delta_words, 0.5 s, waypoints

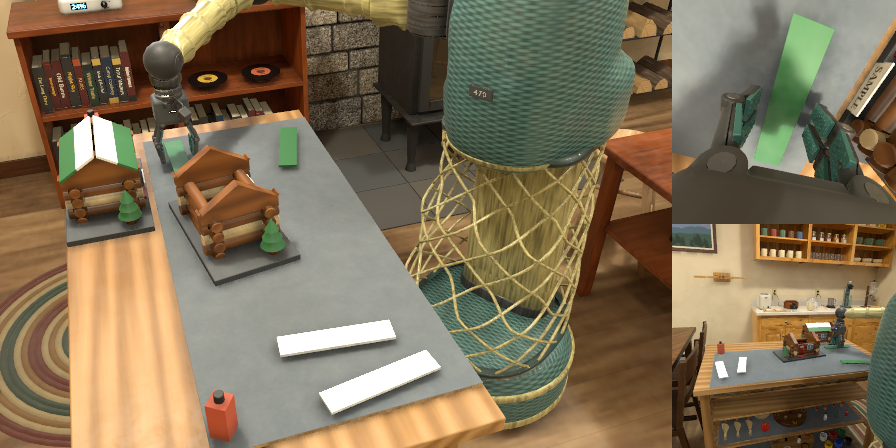R -392 806 1467, 0 100 0, -93 0 -36, 65. Base. Camera 851, 0 57 82, 100 1 0

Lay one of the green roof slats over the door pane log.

R down 13 away 1 tipaway 0 close 29 B500500500
